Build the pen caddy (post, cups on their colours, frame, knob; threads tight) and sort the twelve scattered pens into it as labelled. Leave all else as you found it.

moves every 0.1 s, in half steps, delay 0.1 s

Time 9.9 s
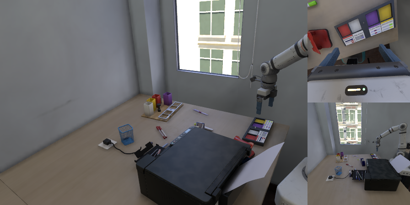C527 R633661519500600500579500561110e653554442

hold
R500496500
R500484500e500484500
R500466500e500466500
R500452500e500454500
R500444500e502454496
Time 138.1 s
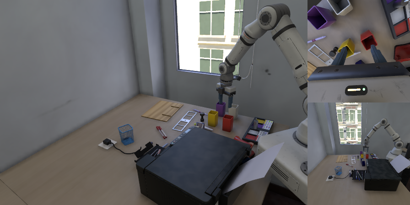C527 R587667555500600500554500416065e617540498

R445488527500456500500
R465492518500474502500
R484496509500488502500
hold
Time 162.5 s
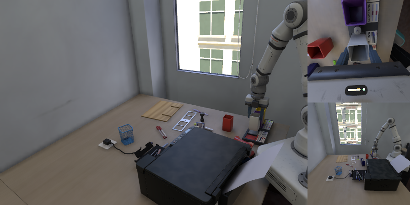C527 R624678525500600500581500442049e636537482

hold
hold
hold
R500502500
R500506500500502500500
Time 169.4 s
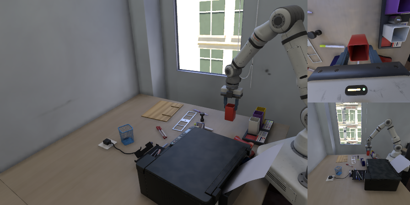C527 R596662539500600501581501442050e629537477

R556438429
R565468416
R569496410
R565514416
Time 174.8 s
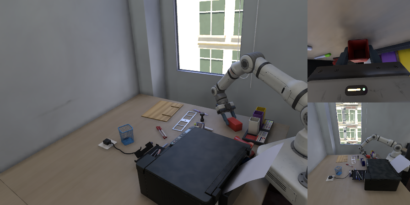C527 R602699552523570433595500532050e613595527

R498448500517516489500
R494462502535532478500
R490476503552546469500
R490488505562554464500
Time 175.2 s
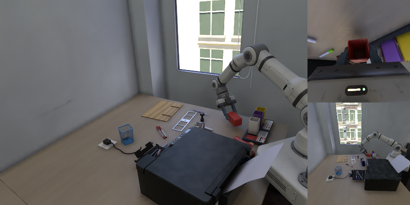C527 R601689552522577440597489520050e615583522

R492490506562556462500
R494490506562556462500
R494488506562556462500
R494488504560554465500
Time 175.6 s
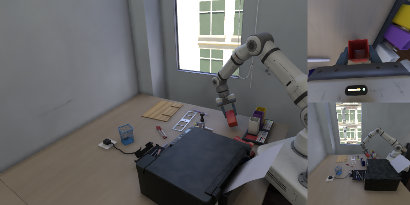C527 R600687554526591468590465473050e613568512

R496488504556552467500
R496488504554550467500
R496486502556550467500
R496484500558552467500
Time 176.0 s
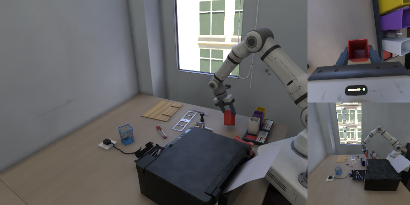C527 R599685554541591493563466430050e608563505

R496484500558552467500
R496490498556550467500
R494502496550546469500
R496516496531530480500
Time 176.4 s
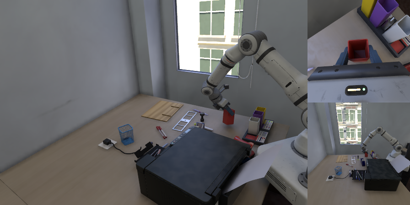C527 R598682555562578508527488404050e599566501

R498526498
R502520500502502500500
hold
hold
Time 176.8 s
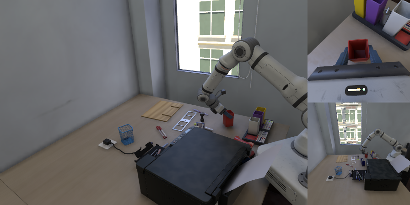C527 R598686554570571510514500401050e594572503

hold
R500502498
R500506498
R500508500
R500510500
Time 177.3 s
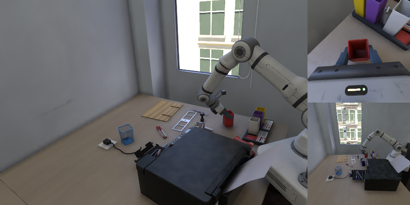C527 R598687554570571510514500401050e594572503

R500510500
R500508500
R500500500
hold
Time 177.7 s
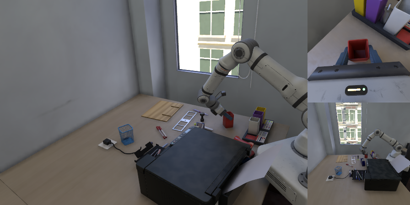C527 R598688554570571510514500401050e594574504

hold
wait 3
R500500500500500500515
hold
hold
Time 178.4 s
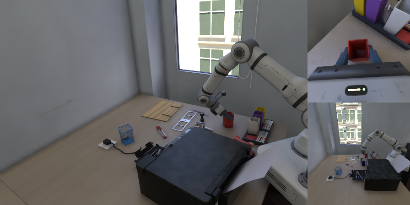C527 R598688554570571510514500401050e594573504

hold
R500498500
hold
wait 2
R486482497
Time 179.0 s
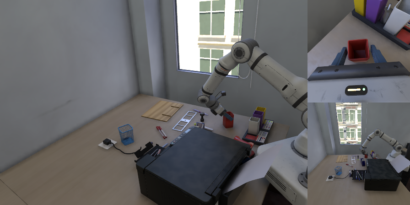C527 R598688554570571510514500401065e594573504

R474464495
R464448494500500502500
R468448494499500510500
R484454497496500532500
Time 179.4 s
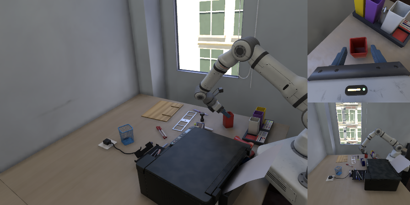C527 R592681553569572510514500401065e593571501

R504464500491500557500
R520470501488500573500
R522476503488500579500
R522486503488500573500
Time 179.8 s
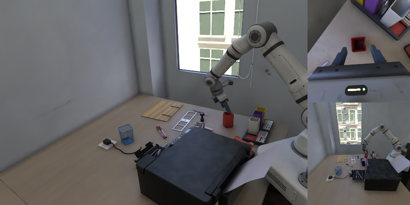C527 R593674553536593505514500401065e607556496

R522496505492500563500
R514514503494500538500
R506526502
R498524500
